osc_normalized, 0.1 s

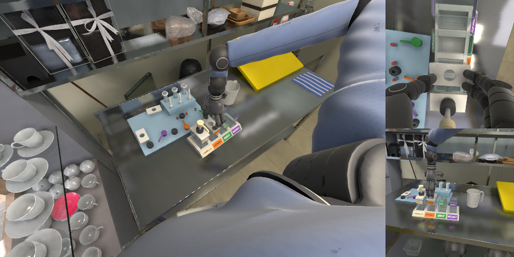R 568 -344 161, 1 0 -100, -97 -25 -1, 58, tips 0 -41 176, 15 39 178, -15 39 178. Head -24 53. Camera 124 -38 806, 55 -24 -80, -40 -92 0

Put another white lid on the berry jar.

[-0.001, 0.002, 0.022, 0.000, 0.000, 0.000, 0.20, 0.000, -0.028, 0.000, 0.000, 0.027, 0.000, 0.000, 0.027, 0.000, 0.000, 0.000]
